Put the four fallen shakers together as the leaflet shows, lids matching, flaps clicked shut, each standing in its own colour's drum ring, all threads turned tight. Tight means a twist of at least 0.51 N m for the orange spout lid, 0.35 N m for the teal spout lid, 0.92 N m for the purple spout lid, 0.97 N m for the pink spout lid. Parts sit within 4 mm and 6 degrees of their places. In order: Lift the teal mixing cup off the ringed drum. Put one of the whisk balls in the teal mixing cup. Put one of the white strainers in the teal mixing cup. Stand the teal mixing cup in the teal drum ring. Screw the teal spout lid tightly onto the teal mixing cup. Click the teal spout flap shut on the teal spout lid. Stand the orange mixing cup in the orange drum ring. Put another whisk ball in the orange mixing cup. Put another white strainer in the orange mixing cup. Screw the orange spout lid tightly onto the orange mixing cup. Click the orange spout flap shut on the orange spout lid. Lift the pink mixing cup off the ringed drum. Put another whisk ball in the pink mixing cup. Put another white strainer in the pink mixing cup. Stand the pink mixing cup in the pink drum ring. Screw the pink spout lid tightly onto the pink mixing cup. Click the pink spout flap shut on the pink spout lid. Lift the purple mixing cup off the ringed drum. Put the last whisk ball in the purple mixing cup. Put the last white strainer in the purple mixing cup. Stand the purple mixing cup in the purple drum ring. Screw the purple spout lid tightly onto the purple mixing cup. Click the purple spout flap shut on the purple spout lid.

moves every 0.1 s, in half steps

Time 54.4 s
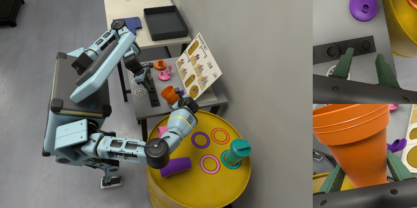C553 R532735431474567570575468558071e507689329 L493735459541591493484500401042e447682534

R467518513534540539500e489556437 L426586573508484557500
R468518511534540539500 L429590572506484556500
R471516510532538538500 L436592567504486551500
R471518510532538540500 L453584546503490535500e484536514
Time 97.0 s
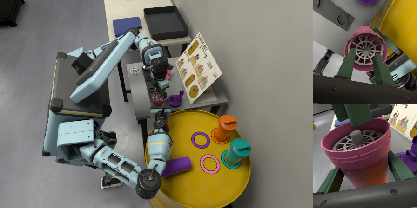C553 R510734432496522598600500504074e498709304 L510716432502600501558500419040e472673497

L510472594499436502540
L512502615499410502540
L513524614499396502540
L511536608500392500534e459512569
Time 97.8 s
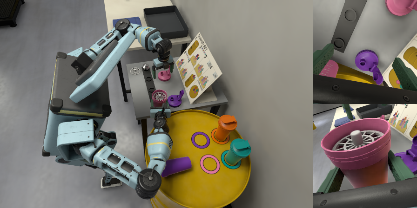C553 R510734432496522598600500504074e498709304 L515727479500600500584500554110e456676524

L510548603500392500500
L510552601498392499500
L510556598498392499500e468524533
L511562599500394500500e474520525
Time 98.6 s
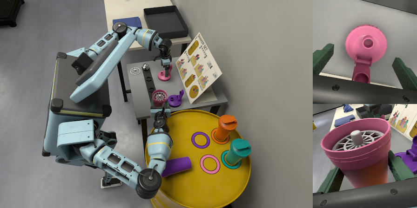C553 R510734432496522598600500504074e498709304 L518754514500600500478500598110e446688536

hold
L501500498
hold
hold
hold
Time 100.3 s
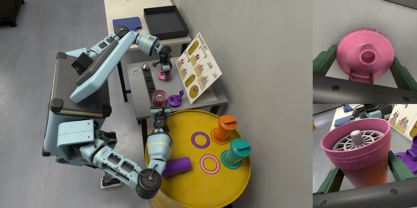C553 R510734432496522598600500504074e498709304 L519765515500600500478500597095e447694536

L498394477498482499500
L495384460496468500500
L494382439494458499500
L491392420494452499500
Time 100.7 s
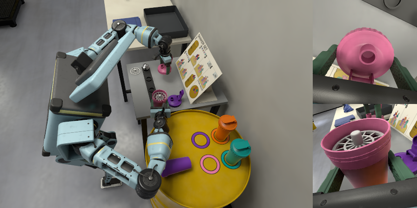C553 R510734432496522598600500504074e498709304 L518741506501600497457503590095e446683535

L490406403495448497500e512448475
L489418395495446497500e516444468
L489430386495448497500e521450461
L489438381495448497500e525450454
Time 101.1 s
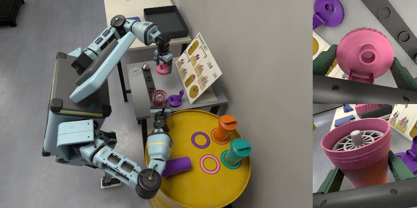C553 R510734432496522598600500504074e498709304 L516723484506600495426507567095e449672529

L488448378495448497500
L488452374494446495500
L488460371496446494500
L488466371496448494500
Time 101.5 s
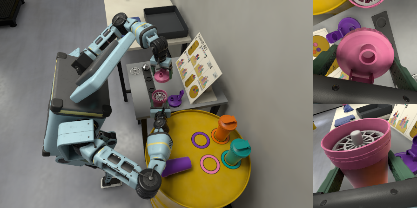C553 R510734432496522598600500504074e498709304 L514713461510599496408511537095e455661515

L488476371496448494500e526448410
L488492376496448494500
L490520403498454495500
L494544439499464497500
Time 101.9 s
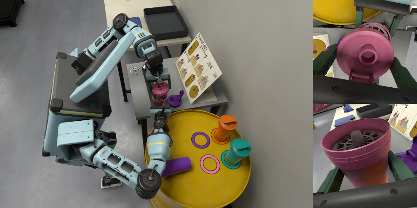C553 R510734432496522598600500504074e498709304 L511710433516599500401516500095e461652496

L498534472498480499500
L499514493498494499500
hold
hold
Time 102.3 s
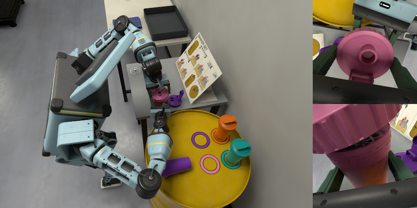C553 R510734433496522598600500504074e498709304 L510715428517598501402517487095e462653493

L495502511
L488508521
L491510518
L499510506
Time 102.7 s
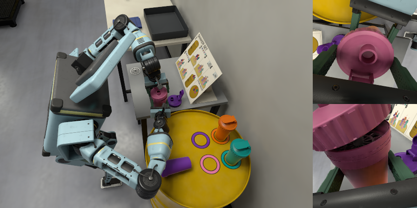C553 R510734432496522598600500504074e498709304 L509717431517598501402517487095e461653496

L507508499
L512504499
L509504500499500506500
L504506500499500511500
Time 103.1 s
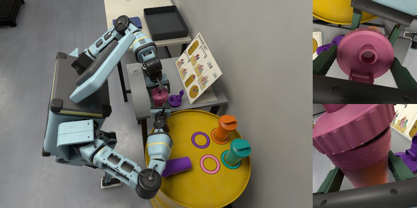C553 R511734432496522598600500504074e498709304 L510718431515599501402515487095e463655496

L504510500500500513500
L502510501499500515500
L500510500499500515500
L500510500500498513500
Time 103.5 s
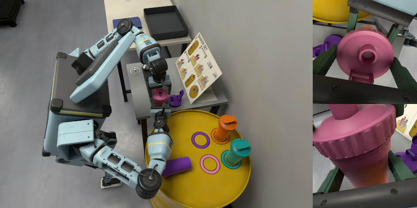C553 R510734432496522597600500504074e498709304 L510720431503600500401503487095e466658494

L498512499
L498510499
L499506502
hold
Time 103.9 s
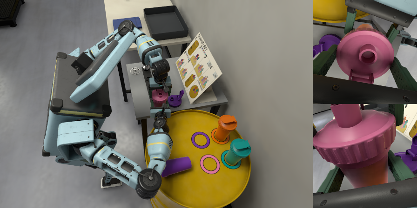C553 R510734432496522597600500504074e498709304 L510722431499600500401499487095e467659493

hold
hold
R498496499502498501500 L500502500501524498500
R498496499502496501500 L500504500501552498500
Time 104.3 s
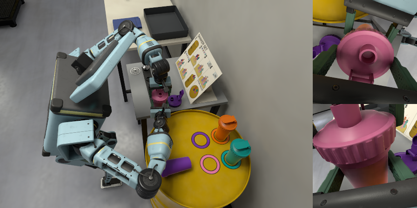C553 R510734433496522597600500504074e498709304 L510722431499600500401499488095e467660493

R498498499502494501500 L500504500501580498500
R500498500502492501500 L500504500501600498500
R498498499502492501500 L500504500499610497500e508522511
R498498499501492503500 L500504500499612497500
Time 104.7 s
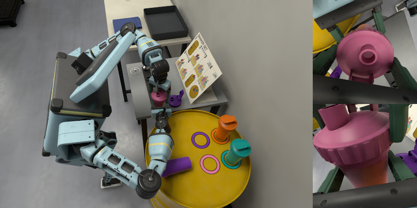C553 R510734432491522597600499510074e498711305 L510722431500600500418500558095e469664495

R499498502501492503500 L500504500501612498500
R499498502502492501500 L499504502501612498500
R500498500500492500500 L498504499499612497500
R500498500499492502500 L498504499499610497500
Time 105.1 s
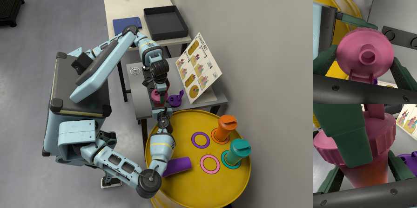C553 R510734432486522597599499515074e498713306 L510722431500600500477500597095e471670497

R498498499501492503500 L497504501501612498500e504516506
R500498500501492503500 L497504501501612498500
R501496498501492503500 L500504500501612498500
R501498498501492503500 L499504502501612498500
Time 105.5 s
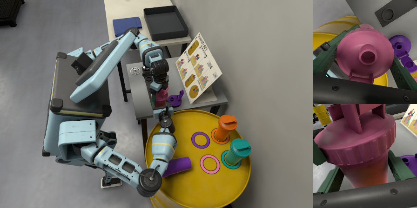C553 R510734432480522595598499521074e498714307 L510722431501600499555501583095e472674498

R500498500501492503500 L499504502501612498500
R500498500501492503500 L499504502501612498500
R501498498501492503500 L499504502501612498500
R499498497501492503500 L499504502501610498500e503516504
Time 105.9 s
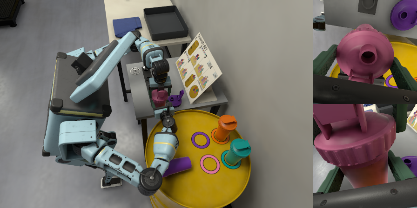C553 R509734433473522594596499527074e499716308 L510722431499600498600501505095e473679498

R499498497501492503500 L499504502502610496500
R498498499501492503500 L499504502502612496500
R498498499501492503500 L499504502502612496500
R499496497501492503500 L502504501501612498500e503510499
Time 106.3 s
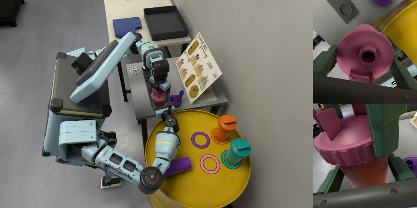C553 R509734432468522592594499533074e500716310 L510723431499600499572500431095e474682497

R498498499501490503500 L502504501501612498500
R498496499502490501500 L499504502502612496500
R498498499502492501500 L499506502502612496500
R498498499501492503500 L502504501501610498500e500498500
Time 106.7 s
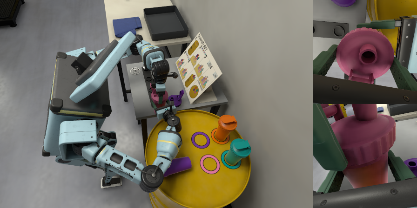C553 R509734432462522590592500539074e500717312 L510723431499600500498500400095e475684497

R500498500501492503500 L502504501501600498500e496488503
R498496499502492501500 L500504500501588498500
L500504500501572498500
R500498500500496500500 L500504500501556498500
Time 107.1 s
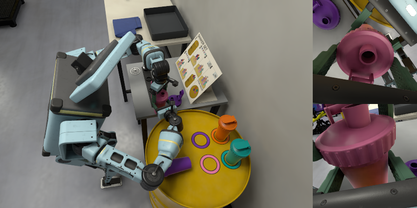C553 R509734432459521589591500542074e501717313 L510723431499600500438500421095e475684497

R498498499 L500504500499542497500
L498504499501532498500
L498504499500522500500
R496498498501490503500 Le499496502
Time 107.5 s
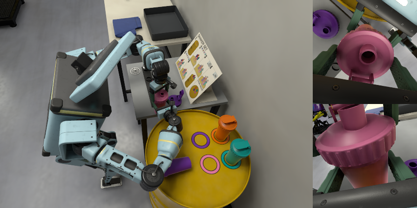C553 R509734432461522589591500541074e500717313 L510723431500600500425500434095e475684497

hold
hold
R496496500 L498502499501510498513
hold
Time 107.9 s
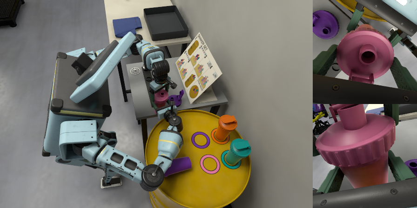C553 R509734432458521588591500542074e501718313 L510723431500600500424500435102e475683497

hold
hold
L497496501
L496476503
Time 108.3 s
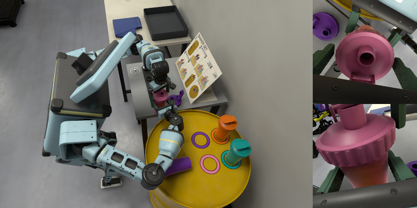C553 R509734432456521587589501545074e501718314 L510723431500600500422500437108e475684497

L495450506500500500477
L485428517
L474420530500500500460e476450522
Re500492500 L465428545500500500469e467454535
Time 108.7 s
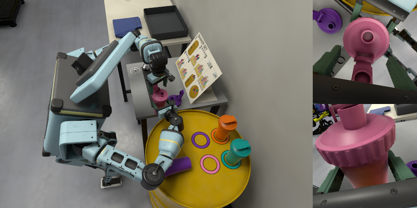C553 R509734432456521587589501545074e501718314 L507709434500600500422500437078e472676499

L458442553500500500474e466466546
L462462546e465470545
L472480535e468470533
L484492519501500503500
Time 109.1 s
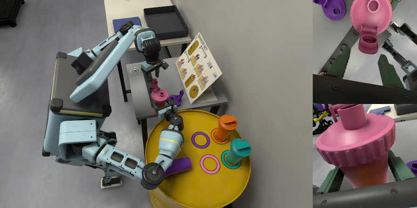C553 R509734432456521587589501545074e501717314 L500701444501600500422500437052e465669508

hold
hold
L501500498500500500462
L500500500
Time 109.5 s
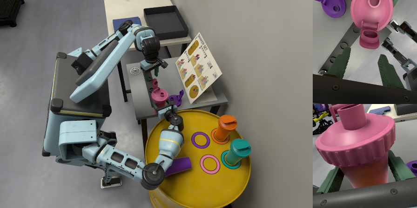C553 R509734432456521587589501545074e501717314 L498700445500600500422500437050e464668509

hold
hold
hold
hold
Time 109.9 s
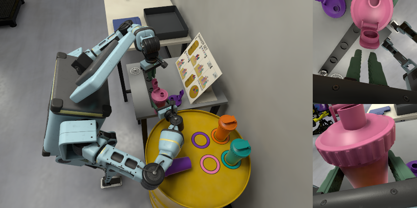C553 R509734432456521587589501545074e501717314 L498700445500600500422500438014e464668509

L502500496
L512502484
L523506471
L533512460
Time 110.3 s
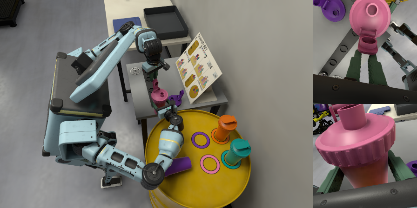C553 R509734432456521587589501545074e501717314 L501701442500600500422500437014e466669506

L537518456
L535524457
L529528463
L522530473
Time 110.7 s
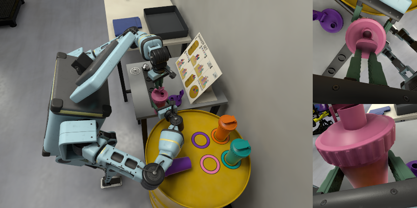C553 R509734432456521587589501545074e501717314 L509706432499600500422500438014e471671496

L514532480
L510528489e505508494
L504524495e503506499
L502520496e502506501
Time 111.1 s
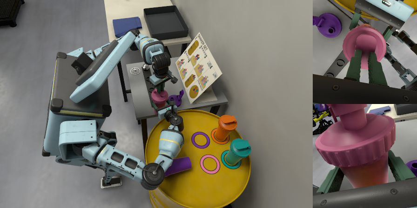C553 R509735432456521587589501545074e501717314 L511711430500600500422500438014e473673494

L501522498
R500492500501500498500 L500518500
hold
hold
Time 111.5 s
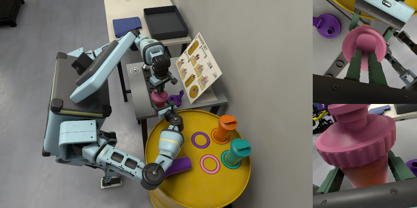C553 R509735432456522587590501545074e501717314 L511713430500600500422500438014e473673494

L495482515500498500500
L489460535500492500540
L480474577500476500540
R504502497499504502500 L469506612500458500540
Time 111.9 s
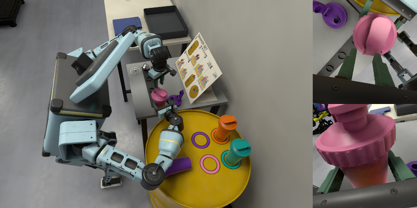C553 R509734432456521587589500545074e501717314 L508708438500600500427500431031e470672501

R529494485501530503500 L466530628500448500540e440516613
R553484468501556503500 L466538624500444500527e434516603
R569482451504572502500 L468538607500448500500
R576484446506576501500 L472538593501454503500
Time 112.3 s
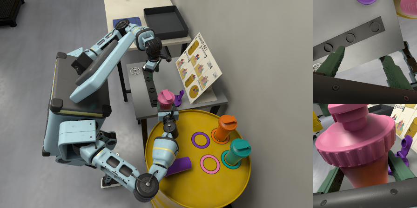C553 R521731424497519598600501503074e495713301 L500716466500600500464500407073e456676524

R578486445508578502500 L478538590499456502500
R577488442508578502500 L478538590500456500500
R577492440506576501500e489450481 L476540589500458500500
R577500433504578500500e495494493 L476540586502458501500e437522547
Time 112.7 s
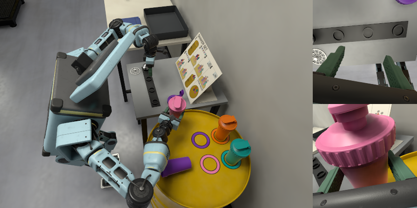C553 R535728413544514589589503455074e490703293 L496724483500600499492499400073e443683537

R579514430499580502500e504526506 L476542589502456501500e436520544
R578520427498584504500 L476542590500456500500
R575522425496586507500 L476546595500454500500
R573526420497588510500 L475548597500452500500
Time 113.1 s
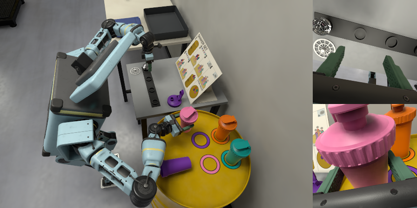C553 R554732395590517539539506408074e493707297 L490735505500600500530500404073e428689546

R570530412496584512500 L472552602500450500500
R571532406497574514500e526508546 L471560608500450500500
R563530413498552513500e512502521 L473564600500458500500
R549524433500526504500e496502494 L480562577500476500500
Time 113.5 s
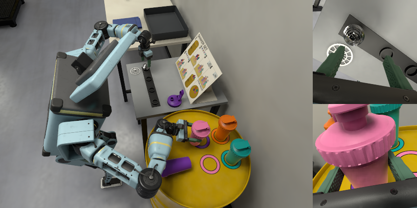C553 R567738376597525495493506400074e498709305 L484748527500600499559500420073e413695551

R533518456 L486548547502490501500
R516506481500500500500
L499504502
L500500500
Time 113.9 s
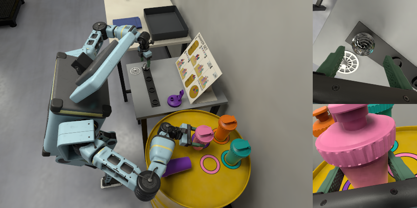C553 R570740372597525494492506401074e497710303 L483752531500600500561500421073e410697552

hold
R500500500
R502500496
R511502478
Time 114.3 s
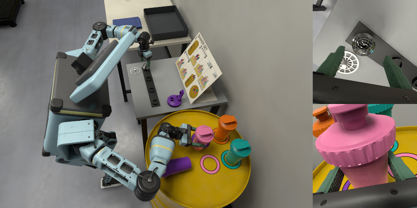C553 R571740371597525494492506400074e497710303 L483752531500600500561500421073e410697552

R520504459498500499500
R533504438
R542502425
R543500421
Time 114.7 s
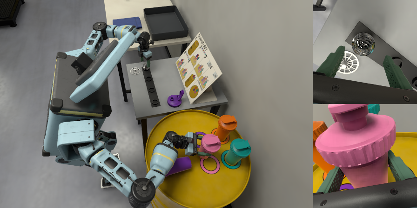C553 R578741357597525494492505400074e492709295 L483752531500600500561500421073e410697552

R538500427
R530500443499500497500
R522502460
R511504478496500498500
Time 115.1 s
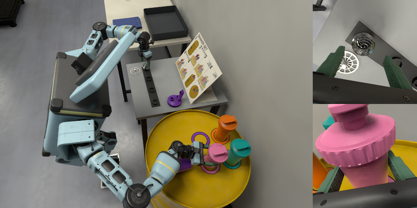C553 R584741346597524494492505400074e487709290 L483752531500600500561500421073e410697552

R504504493495500497500e502496501
R499506502495500497500
R498504504495500497500
R496506503
